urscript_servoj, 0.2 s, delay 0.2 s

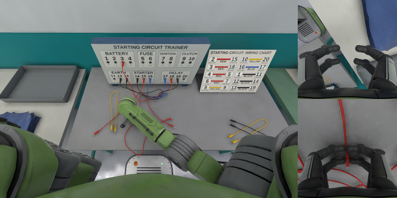R joints -47 -17 68 38 30 -107 27, 374 95 815, 6 -4 -100, 59 81 0, 0, tips 18 -10 127, 18 5 125, -18 11 128, -18 -12 128. L joints 71 2 71 35 130 141 -61, 252 643 976, 6 -4 -100, 45 89 -1, 33, tips 19 25 131, 18 -24 131, -18 -24 131, -18 24 131. Torso joints 760. Base. Head 0 60. Camera 98 3 1590, 50 0 -87, 0 -100 0
servoj([-0.8231, -0.2958, 1.1884, 0.6596, 0.5232, -1.8643, 0.4749]) # right
rq_move(255) # right
set_thumb([0.018, -0.010, 0.127]) # right
set_index([0.018, 0.005, 0.125]) # right
set_middle([-0.018, 0.011, 0.128]) # right
set_ring([-0.018, -0.012, 0.128]) # right
servoj([1.2429, 0.0423, 1.2358, 0.6188, 2.2657, 2.4609, -1.0689]) # left
rq_move(188) # left
set_thumb([0.019, 0.025, 0.131]) # left
set_index([0.018, -0.024, 0.131]) # left
set_middle([-0.018, -0.024, 0.131]) # left
set_ring([-0.018, 0.024, 0.131]) # left
set_torso([0.760])
set_base([0.000, 0.000, 0.0000])
set_head([0.0009, 1.0472])

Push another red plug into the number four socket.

servoj([-0.8232, -0.2939, 1.1844, 0.6583, 0.5217, -1.8602, 0.4726]) # right
set_thumb([0.019, 0.006, 0.118]) # right
set_index([0.018, -0.016, 0.111]) # right
set_middle([-0.018, -0.016, 0.110]) # right
set_ring([-0.018, 0.016, 0.110]) # right
servoj([1.2425, 0.0433, 1.2355, 0.6182, 2.2654, 2.4611, -1.0686]) # left
rq_move(189) # left
